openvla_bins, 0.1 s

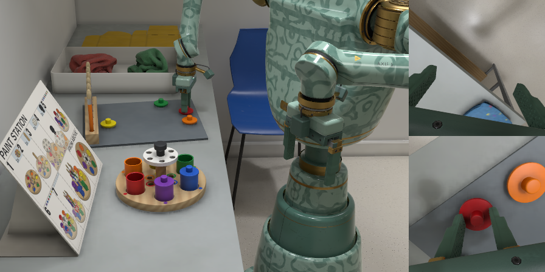R -63 -102 2009, -2 90 44, -20 43 -88, 35. L 207 59 1164, -2 89 45, 54 39 -75, 110. Base. Camera 843, 1 -89 -45

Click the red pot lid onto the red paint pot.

128 128 128 129 128 129 19 128 128 128 128 128 128 255 128 128 128
